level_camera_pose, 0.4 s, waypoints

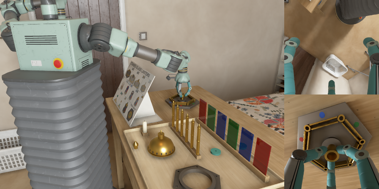R 238 531 1377, 1 100 -1, 49 0 87, 25, tips 0 -19 146, 18 10 147, -20 10 147. L -490 167 1445, 0 100 0, -1 0 -100, 142, tips 0 82 147, 71 -41 147, -71 -41 147. Base. Camera 1371, -1 35 93, 100 4 0
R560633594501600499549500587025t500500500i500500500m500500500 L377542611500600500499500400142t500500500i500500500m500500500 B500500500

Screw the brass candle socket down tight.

R559633594500600499549500587030t500497501i503501501m497502500 B501500500
